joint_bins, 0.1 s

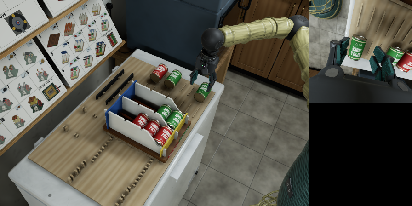R joints 153 92 38 130 -85 -99 -28, 489 -472 967, 1 0 -100, 92 -39 1, 67. Torso joints 576. Camera 600 485 1884, 6 -66 -75, -99 -14 4

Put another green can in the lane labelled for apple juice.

119 131 138 129 127 126 126 152 128
